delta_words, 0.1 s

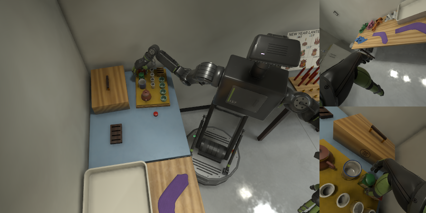R -140 1141 1030, 0 100 -1, -99 0 -17, 60, tips 15 9 124, 23 83 125, 6 85 125, -10 42 59, -22 41 54. L 591 892 136, 1 100 0, 65 -1 76, 96, tips 15 12 123, 21 -106 124, 4 -106 125, -13 -107 122, -28 -104 102. Base. Camera 1236, 0 84 54, 100 0 0

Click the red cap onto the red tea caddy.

R right 7 up 23 near 19 ccw 3 open 1t500500500i500502500m501500500r500500504l501499504 B500500500
